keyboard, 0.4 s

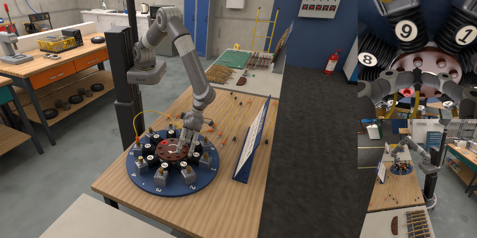R 28 696 844, -30 95 -2, -6 -4 -100, 8, tips 0 -17 157, 30 96 176, 0 14 160, -30 95 176. Base. Camera 1644, 0 56 83, 100 0 0

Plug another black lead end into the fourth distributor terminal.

> d1 f4 s1 x8 index 0 -1 0 middle 0 0 -1 ring 0 -2 1
